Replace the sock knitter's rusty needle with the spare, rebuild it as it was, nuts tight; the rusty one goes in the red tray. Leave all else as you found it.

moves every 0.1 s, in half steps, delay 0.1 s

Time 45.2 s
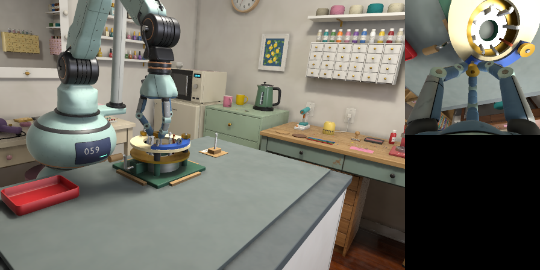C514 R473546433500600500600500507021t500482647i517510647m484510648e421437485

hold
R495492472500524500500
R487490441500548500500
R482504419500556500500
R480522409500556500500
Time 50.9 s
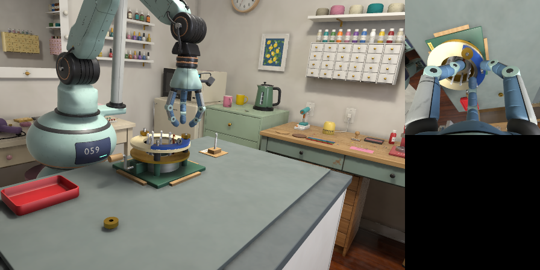C514 R489542451500600499515499401034t500475647i522512646m479513647e426437492

R508518517
hold
R500500500
hold
hold
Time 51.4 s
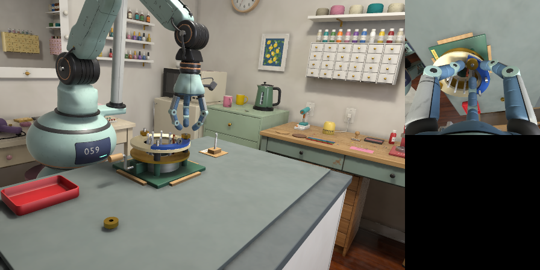C514 R491545455500600500515500401034t500475647i522512646m479513647e428437494

R498510499
R499520497
R499528497
R500530500
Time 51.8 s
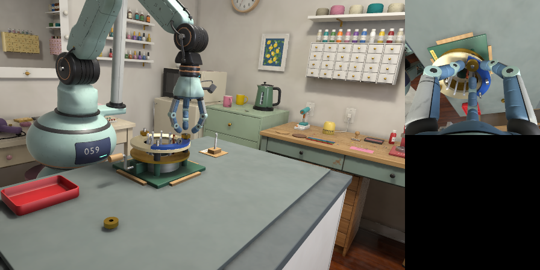C514 R490548455500600500515500401034t500475647i522512646m479513647e428438493

R500524500
R500514500
R500506500
hold
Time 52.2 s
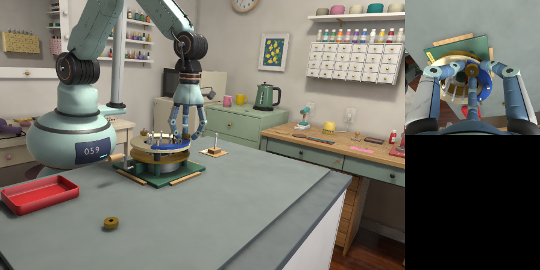C514 R490552455500600500515500401034t500475647i522512646m479513647e430440492

hold
Rt500506500i496498500m504497500
hold
Rt500506500i496498500m505497500
Rt500501500i496498500m505497500
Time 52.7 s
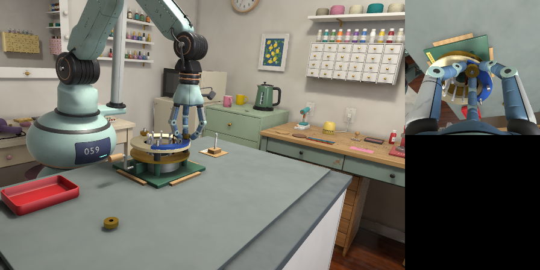C514 R490552455500600500515500401026t500479647i519511647m482510647e430440492

Ri496498500m505497500
Rt500503499i499500500m502499499
Rt500513495i488493494m513493493
R500502500500496500500t500523489i477486485m525486484
R500500500500470500500t500528483i469482476m532482475
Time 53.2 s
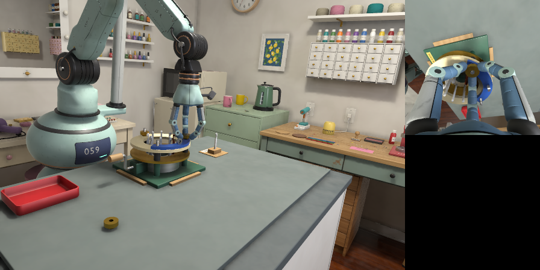C514 R490552455500600500515500401021t500481647i516509646m484509647e430440492

R501500498500442500500t500525486i472484480m529484479
R501500498500430500500t500522488i474484482m528486481
R501498498500428500500t500519490i478484485m526489484
R500498500500426500500t500522488i475482482m529488481
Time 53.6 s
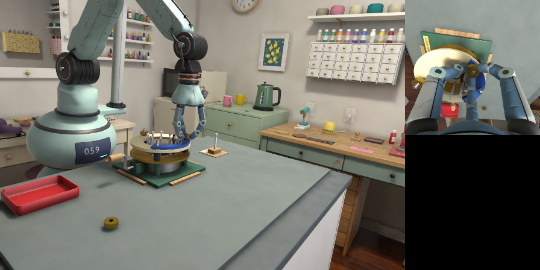C514 R490552455500600500553500415020t500482646i515511646m484507646e430440492

R500498500500426500500t500524486i473481479m531486478
R500498500500428500500t500523487i473482480m530487480
R500498500500428500500t500518491i479485486m524490486
R500498500500426500500
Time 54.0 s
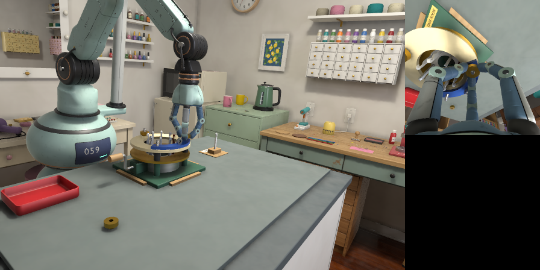C514 R490552455500600500590500456020t500482646i515510646m484507646e430440492

R500500500500432500500
R500500500500458500500i479484486m525491486
hold
R500500500500498500500
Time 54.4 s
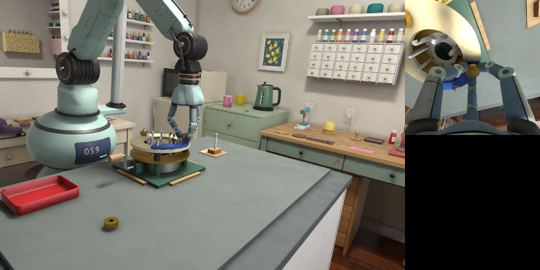C514 R490552455500600500600500494020t500482646i516510646m484508646e430440492

hold
Rt500514494i483488490m519492490
Rt500505498i494496497m507497497
Rt500499500i501500500m499500500
Rt500498500i502501500m498501500
R500498500
R500482500
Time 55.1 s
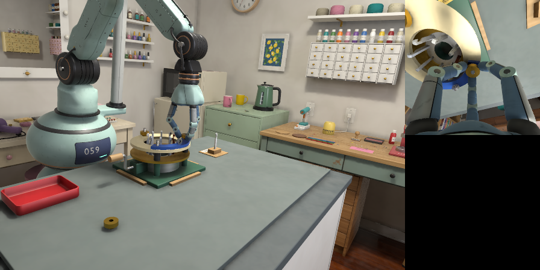C514 R490552455500600500600500494025t500479647i518511647m482509647e430440492

R500468500
R499474502
Rm499501500
Rt500499500
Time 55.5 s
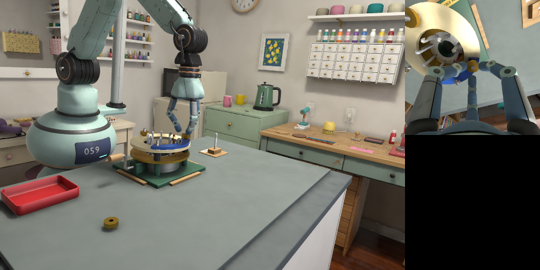C514 R490547455500600500600500494025t500479647i518511646m482510647e428438493

hold
R501500498500508500500t500506500i496498500m505498500
R501500498500548500500t500506500m505498500
R500500500500590500500t500506500i496497500m505498500
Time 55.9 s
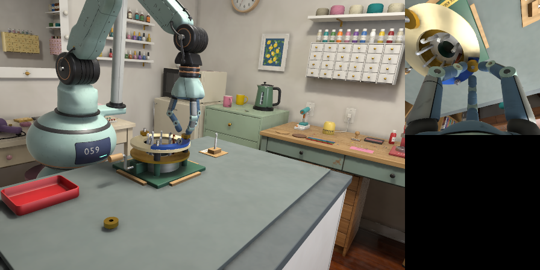C514 R490548455500600500599500487022t500482647i517510647m483509647e429438493

R500500500500610500500t500504500i496497500m504498500
R500500500500616500500t500502499i499499499m502499499
R500500500500616500500t500507497i492496496m508495496
R500500500500612500500t500501500i498499500m501499500
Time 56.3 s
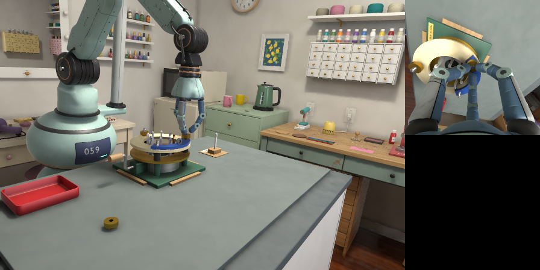C514 R490548455500600500559500419012t500487646i513507646m488507646e429438493

R500500500500612500500t500499501
R500500500500614500500
R500500500500616500500
R500500500500616500500t500499500
